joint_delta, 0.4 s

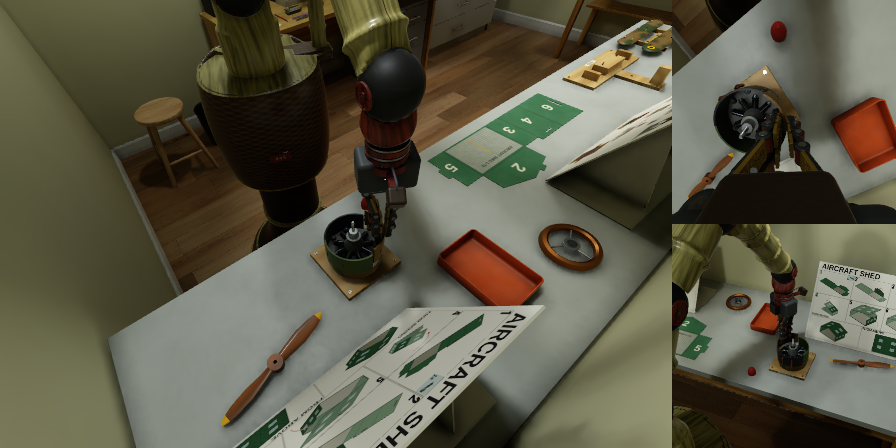R joints -15 30 21 91 1 38 -157, 613 157 95, -1 0 -100, 15 99 0, 7. Torso joints 290. Base. Camera 965 9 567, -63 11 -77, 26 96 -7

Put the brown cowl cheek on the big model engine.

R502507504498500491499493 B500500500
